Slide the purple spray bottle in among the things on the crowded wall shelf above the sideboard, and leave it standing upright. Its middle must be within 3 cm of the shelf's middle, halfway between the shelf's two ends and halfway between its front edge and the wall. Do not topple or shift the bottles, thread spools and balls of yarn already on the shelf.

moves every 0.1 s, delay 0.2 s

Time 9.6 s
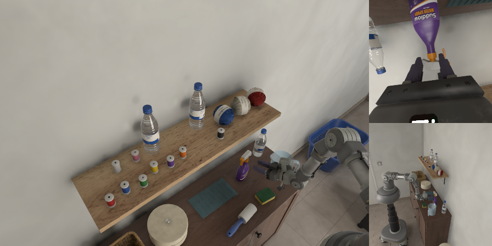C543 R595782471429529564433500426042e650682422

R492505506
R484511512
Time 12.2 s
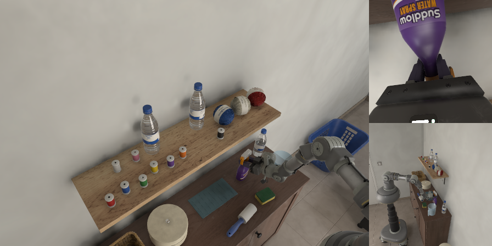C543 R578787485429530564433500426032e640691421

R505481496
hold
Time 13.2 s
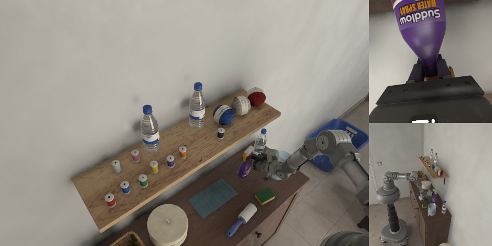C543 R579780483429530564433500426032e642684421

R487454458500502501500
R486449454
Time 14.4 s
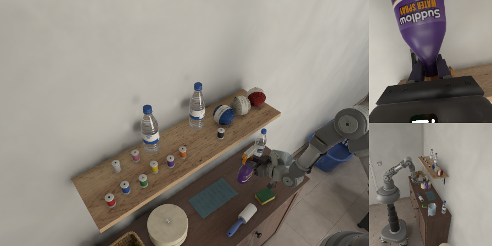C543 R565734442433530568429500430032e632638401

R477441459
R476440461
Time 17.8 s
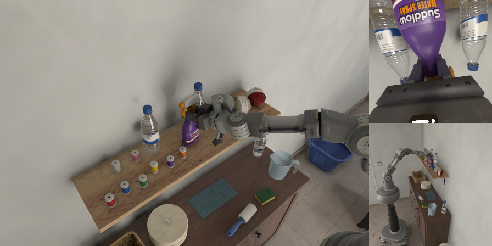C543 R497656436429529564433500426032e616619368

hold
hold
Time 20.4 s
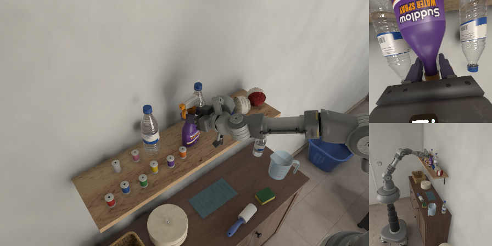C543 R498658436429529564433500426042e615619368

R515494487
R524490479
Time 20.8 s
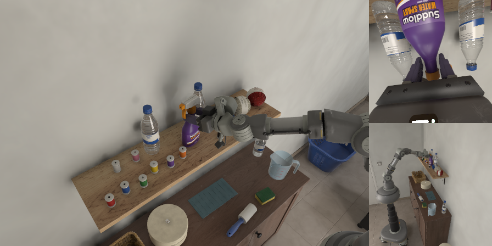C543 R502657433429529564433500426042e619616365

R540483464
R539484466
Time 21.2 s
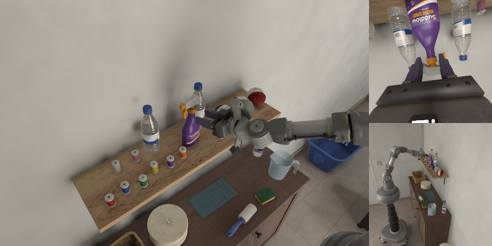C543 R514651421429529564433500426042e631608355

R520493482
R512496489
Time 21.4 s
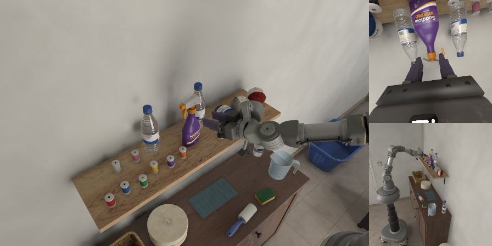C543 R519649417429529564433500426042e635605350

hold
hold
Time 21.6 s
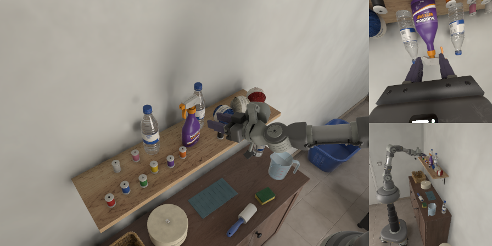C543 R522648414429529564433500426042e638604347

hold
hold
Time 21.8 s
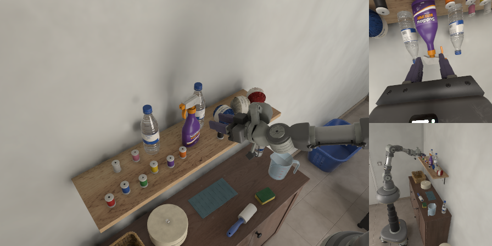C543 R522648414429529564433500426042e638604347

hold
hold
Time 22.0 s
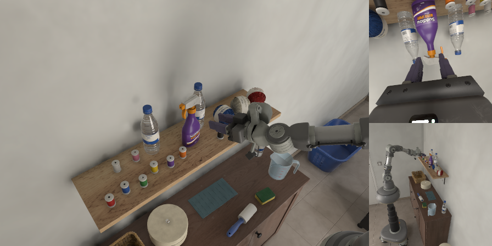C543 R522648414429529564433500426042e638604347

hold
hold
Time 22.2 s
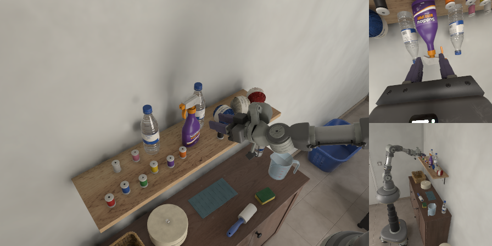C543 R522648414429529564433500426042e638604347

hold
hold
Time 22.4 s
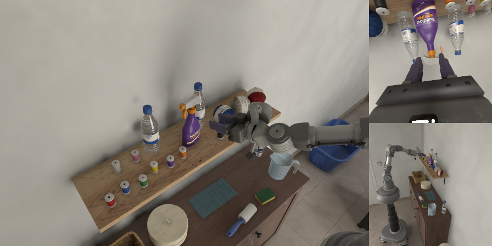C543 R522648414429529564433500426042e638604347

hold
hold
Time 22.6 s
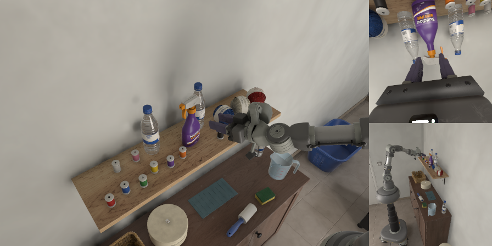C543 R522648414429529564433500426042e638604347

hold
hold
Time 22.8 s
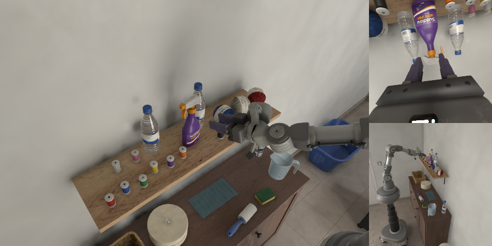C543 R522648414429529564433500426042e638604347

hold
hold
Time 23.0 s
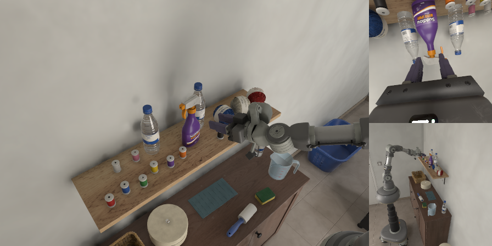C543 R522648414429529564433500426042e638604347

hold
hold
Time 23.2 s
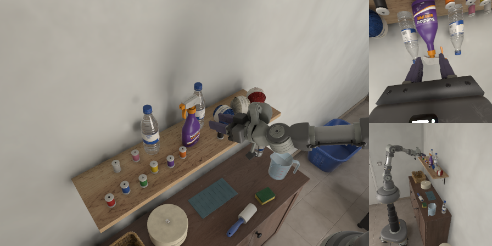C543 R522648414429529564433500426042e638604347

done
